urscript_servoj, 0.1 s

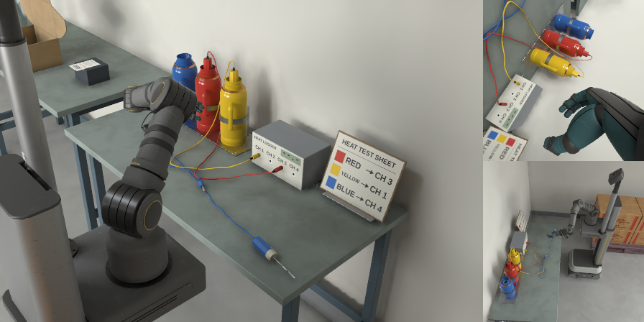R joints -22 51 51 86 64 -77 -140, 502 358 316, 66 -61 -44, 68 73 0, 46, tips 13 10 104, 18 68 106, 3 68 105. Torso joints 578. Base. Camera -382 -849 1083, 56 64 -53, 75 -66 1
servoj([-0.3838, 0.8895, 0.8954, 1.5087, 1.1198, -1.3434, -2.4375])
rq_move(111)
set_thumb([0.013, 0.010, 0.104])
set_index([0.018, 0.068, 0.106])
set_middle([0.003, 0.068, 0.105])
set_torso([0.578])
set_base([0.000, 0.000, 0.0000])

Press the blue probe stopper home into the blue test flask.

servoj([-0.2712, 0.8644, 0.9096, 1.6399, 1.1908, -1.3745, -2.2441])
set_middle([0.003, 0.069, 0.105])
set_base([0.000, 0.000, 0.0001])
